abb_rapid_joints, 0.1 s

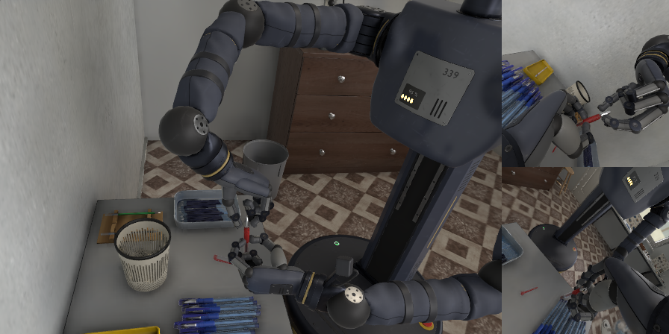R joints 95 14 -114 62 -37 88 48, 518 -49 803, 2 17 -98, -97 23 2, 13, tips 15 33 125, 24 61 126, 7 61 125, -10 40 66, -21 39 60. L joints 13 14 -31 85 112 -32 4, 518 -48 755, -12 -99 9, -99 12 8, 0, tips 18 -35 106, 19 -55 108, 6 -44 64, -10 -42 58, -21 -41 52. Torso joints 563. Camera 827 316 1263, -52 -63 -58, -81 58 10
T_ROB_R: MoveAbsJ [95.2,14.0,-114.4,62.1,-37.3,88.1,48.3], vmax, fine, tool0;
T_ROB_R: g_MoveTo 13.2;
T_ROB_R: Set_thumb [15.0,33.1,124.6];
T_ROB_R: Set_index [23.9,61.3,125.8];
T_ROB_R: Set_middle [6.7,61.4,125.4];
T_ROB_R: Set_ring [-9.7,40.1,65.7];
T_ROB_R: Set_little [-21.4,38.9,59.5];
T_ROB_L: MoveAbsJ [13.1,14.4,-30.7,85.3,111.9,-31.7,4.1], vmax, fine, tool0;
T_ROB_L: g_MoveTo 0.0;
T_ROB_L: Set_thumb [17.7,-34.5,106.4];
T_ROB_L: Set_index [19.0,-54.8,108.2];
T_ROB_L: Set_middle [6.4,-44.2,64.4];
T_ROB_L: Set_ring [-10.0,-42.0,57.6];
T_ROB_L: Set_little [-21.3,-40.8,52.2];
Set_torso [562.6];

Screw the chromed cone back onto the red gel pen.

T_ROB_R: MoveAbsJ [95.1,14.7,-114.0,62.7,-37.2,87.6,47.6], vmax, fine, tool0;
T_ROB_R: g_MoveTo 13.8;
T_ROB_R: Set_thumb [15.0,33.0,124.7];
T_ROB_R: Set_index [23.9,61.2,125.8];
T_ROB_R: Set_ring [-9.7,40.6,65.0];
T_ROB_R: Set_little [-20.7,38.8,59.3];
T_ROB_L: MoveAbsJ [13.3,15.0,-31.2,85.7,111.2,-31.4,4.6], vmax, fine, tool0;
T_ROB_L: g_MoveTo 0.4;
T_ROB_L: Set_thumb [18.6,-38.7,105.2];
T_ROB_L: Set_index [19.7,-50.9,106.1];
T_ROB_L: Set_middle [6.4,-44.1,64.7];
T_ROB_L: Set_ring [-10.1,-42.1,57.5];
T_ROB_L: Set_little [-21.7,-40.9,52.4];
